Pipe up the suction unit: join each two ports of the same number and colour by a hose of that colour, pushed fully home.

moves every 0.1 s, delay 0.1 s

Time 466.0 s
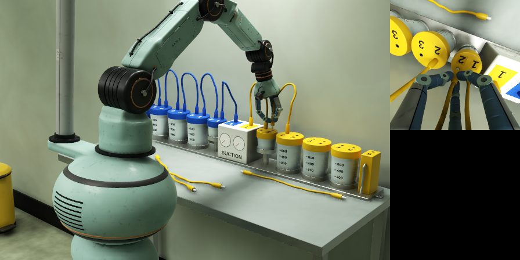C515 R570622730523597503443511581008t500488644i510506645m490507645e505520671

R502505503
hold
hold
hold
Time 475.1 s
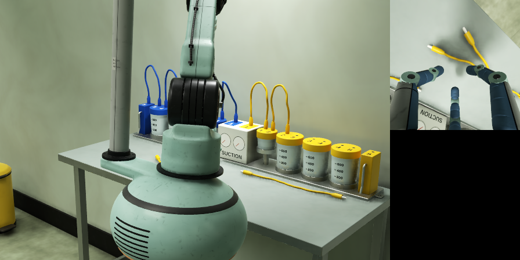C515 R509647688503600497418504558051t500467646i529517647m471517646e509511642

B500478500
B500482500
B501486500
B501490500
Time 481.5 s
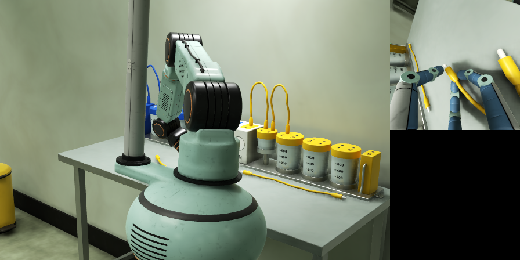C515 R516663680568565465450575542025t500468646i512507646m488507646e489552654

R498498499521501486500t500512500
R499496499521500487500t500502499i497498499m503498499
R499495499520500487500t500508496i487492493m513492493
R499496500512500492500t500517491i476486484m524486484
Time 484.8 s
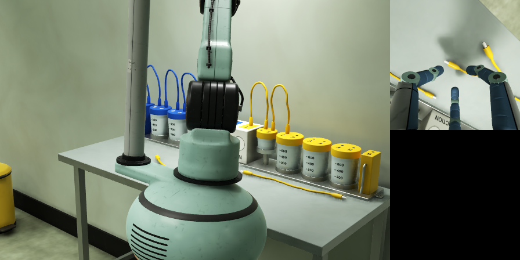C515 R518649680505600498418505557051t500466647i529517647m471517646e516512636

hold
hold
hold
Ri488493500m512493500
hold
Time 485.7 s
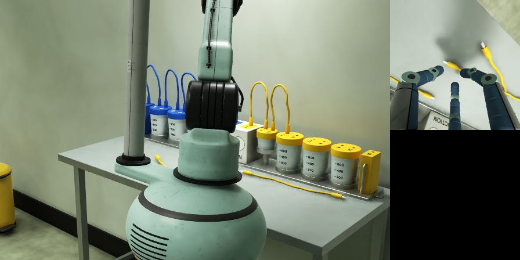C515 R518648680504600498418504558032t500466647i517510647m484510647e516512636

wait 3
R501507501500499500500
R502514502500498500500
R502519503500497500500
R502521504500497500500
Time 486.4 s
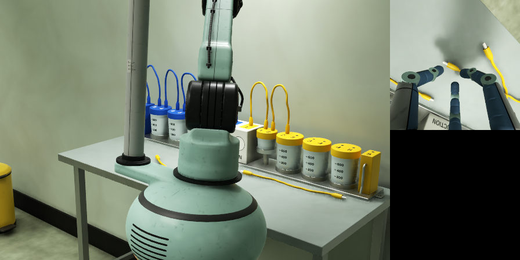C515 R518652681504600498417504556032t500466647i517510647m484509647e517516639

R502522503500498500500
R501522502
R501517501500499500500
R500512500
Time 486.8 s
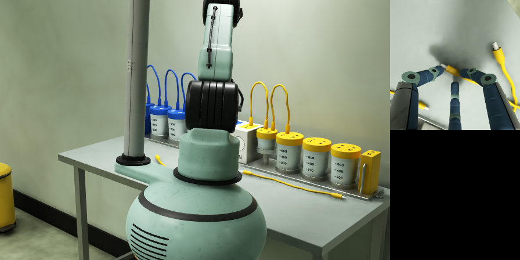C515 R519662682504600498416504554032t500466647i517510647m484509647e518523644

R500507500
hold
hold
hold
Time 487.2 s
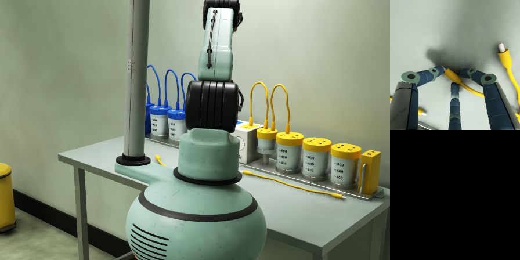C515 R519664682504600497415505553032t500467646i517510647m484510647e518524644

hold
hold
hold
hold
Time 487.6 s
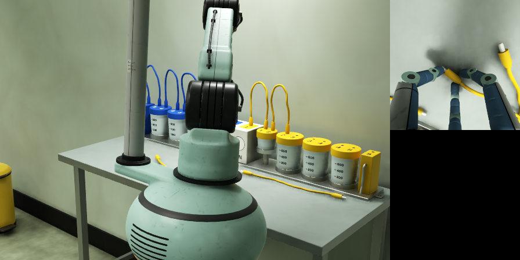C515 R519664682504600497415505553032t500467646i517510647m484510647e518524644

hold
hold
hold
Ri495497500m505497500
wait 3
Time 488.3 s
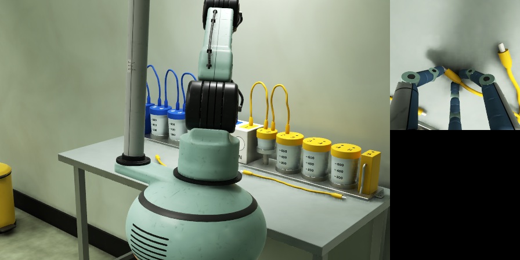C515 R519664682504600497415505553026t500467646i514508647m487507647e518524644

Ri497498499
Ri496498499
Ri495497499
Ri495497498m502499499
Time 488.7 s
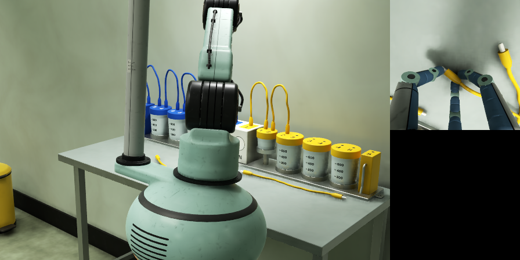C515 R519664682504600497415505553025t500467646i512507647m488507647e517524644

Ri495497498
Rm503500499
hold
hold
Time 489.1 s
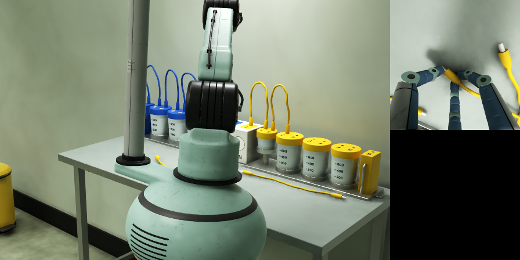C515 R519664682504600497415505553024t500467646i511507647m488507647e517524644

R498501500496500494500
R497500501492499487500
R497499503489499481500i501500500m501500500
R497499504487500477500i502501500
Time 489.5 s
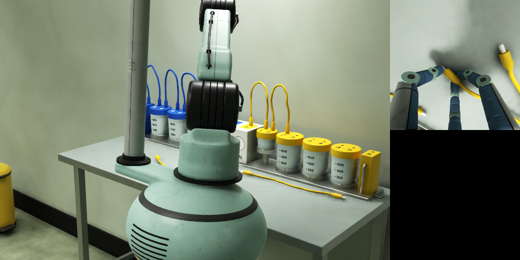C515 R519664682517598489416520551024t500466647i511506647m488507647e510528647

R497499504485500474500i502502499m502500499
R496500503484500473500i501502499m503500499
R496501503485500475500i500501499m502500499
R496501502487500477500i499500500m500499500
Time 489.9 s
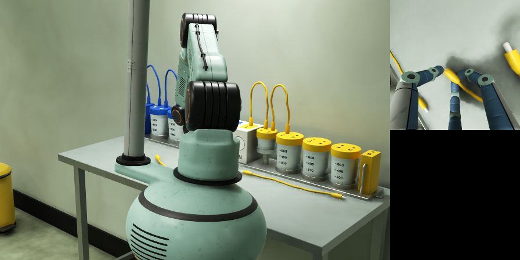C515 R518663683550580468431559542026t500466647i513508646m489507646e497545654

R497501501492500486500m499500500
R499501500497499495500i499499500
Ri499499500
R500500499500500500500
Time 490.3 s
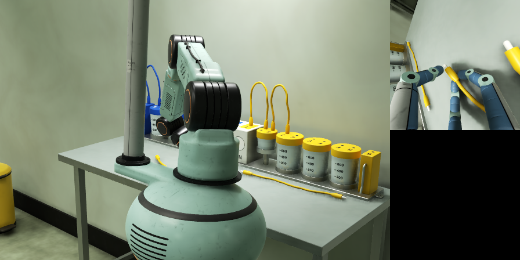C515 R518663683563567461443574535025t500466647i513508646m488507646e493553655

R500500500
hold
hold
R499499499508500492500t500503500i501500500m499501500
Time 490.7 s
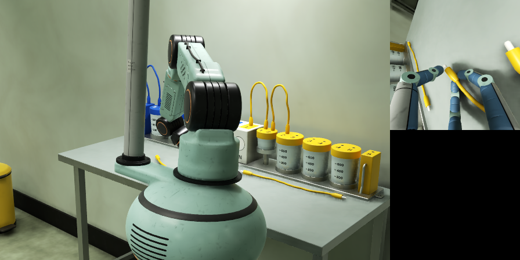C515 R518663683563567461443574535025t500466647i512507646m488507647e493553655

R498499499516501485500t500513500
R498498499520501484500
R499497499521500486500t500513500
R499496499522500487500t500503498i496498498m504498498
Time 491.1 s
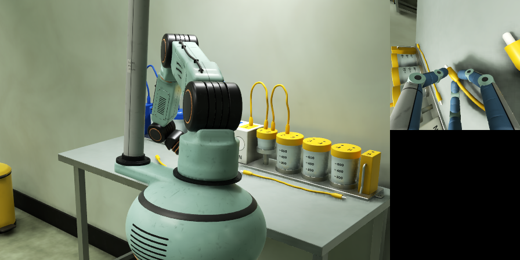C515 R517662683577560478460573556018t500479647i513507647m487508647e486551653

R499495499520500488500t500509495i486492492m514492492
R499496499512500492500t500504499i496498498m504497498
R499499500504500497500t500513495i485492491m515492491
R500500500501500500500t500521490i475487482m525487482
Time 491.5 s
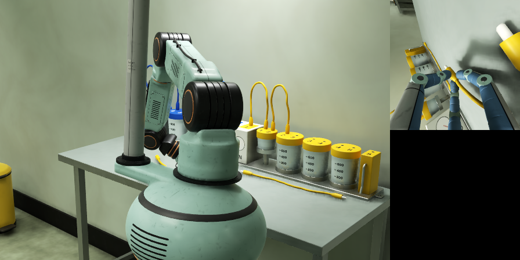C515 R517660683584553489468565569011t500484645i511505645m489505645e483551652

Rt500523487i471485477m528484477
Rt500520488i473486479m526485479
R500499500t500517490i476487482m524487482
R500498500t500515492i478489485m521488485
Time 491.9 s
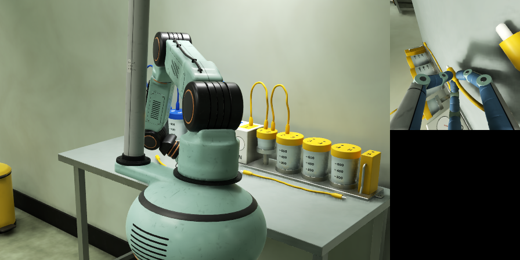C515 R517660683584553489468565569008t500487644i511505645m490505645e483550652

R501496500t500513493i480490487m520489487
R500493500i481490488m519490488
R500491500t500512494i482491489m518490489
R500489500t500511494i483491489m517491489
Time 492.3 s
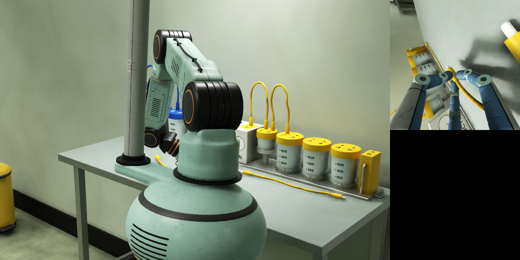C515 R517657683584554489468564569008t500487645i511505645m490505645e483548652

R500488500t500510495i483492490m516491490
R500492500i484492491m515492491
Rt500509496i485493491m514492491
Ri486493492m514493492
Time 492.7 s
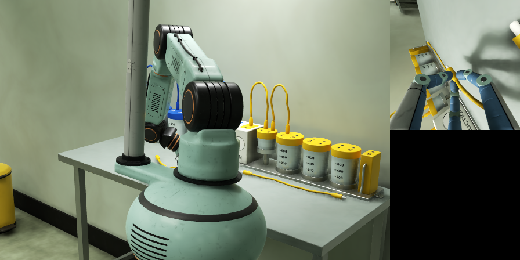C515 R517654683584554489468565569009t500486645i511505645m490505645e483545651

R500500500t500508496m513493492
Ri487494493m512494493
R501499500t500509496i486493492m514493492
R509495500502503499500t500516491i477488484m523488484
R518489500506506498500t500521488i471485478m528485478
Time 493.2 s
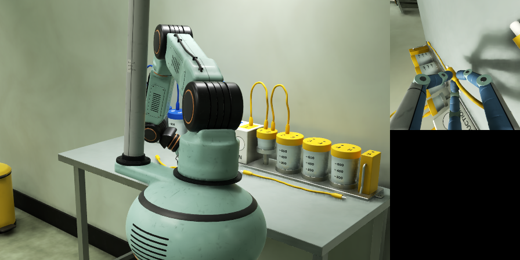C515 R518654683584553488469564570009t500486645i511505646m490505645e484544651

R526481500510508499500t500521487i471485477m528484477
R530474500513509501500
R528471499514510503500
R525471499514509504500
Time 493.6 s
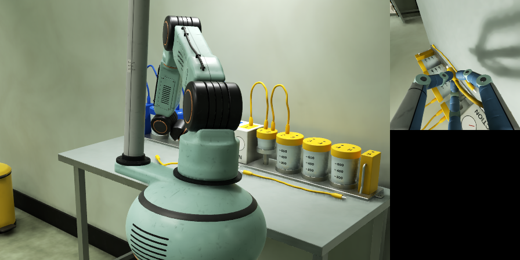C515 R530645683582555487478552583007t500488644i510505645m490505645e494533649

R523470499515509505500
R523470499515509506500
R524469499515509506500
R525470499515509505500
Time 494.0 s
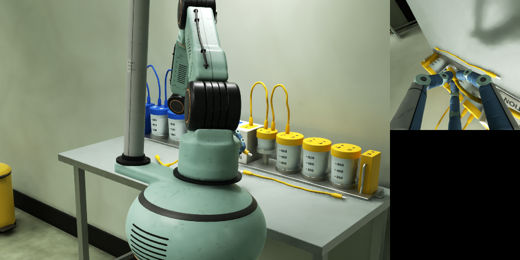C515 R540632682576564490487531594007t500488644i510505645m490505645e504517640

R528470499515508506500
R531472498515507507500
R538474497514506509500
R543476497514505510500
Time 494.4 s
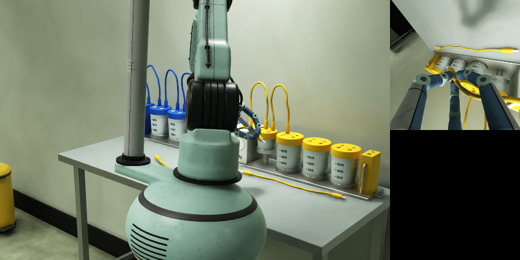C515 R553619682568573497497507600007t500488644i511505645m490505645e515504628

R545479499513502511500
R544482500512498513500
R535489503510493513500
R526495505508490512500
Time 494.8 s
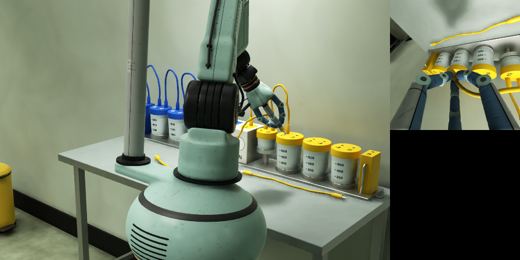C515 R571611682554583511498488599007t500488644i511505645m490505645e526495615

R520499507506488512500
R518501508505487511500
R516501508505487510500
R515501507505488509500
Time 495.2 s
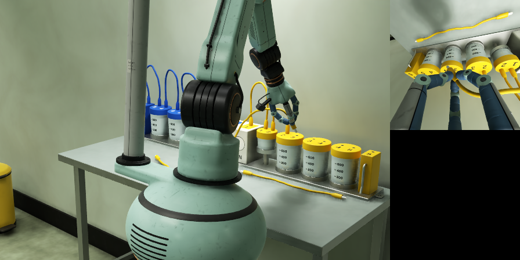C515 R580611685536589527483478596007t500488644i511505645m490505645e533494611

R515501507505489509500
R515501507504489509500
R515502507504489509500
R516502508505487510500
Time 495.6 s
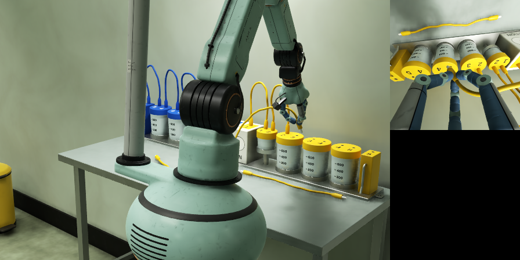C515 R586612688518591537471468590007t500488644i511505645m490505645e541497610

R516503510505486511500
R517503512504484510500
R517503512504484509500
R517504512503483508500
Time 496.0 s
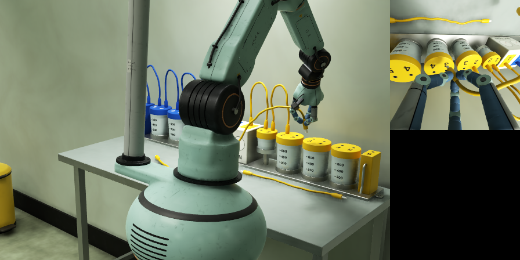C515 R593613693496589545458458580007t500488644i511505645m490505645e552505613

R517505512502483507500
R517506512501483507500
R516506512501484506500
R513505510501487505500
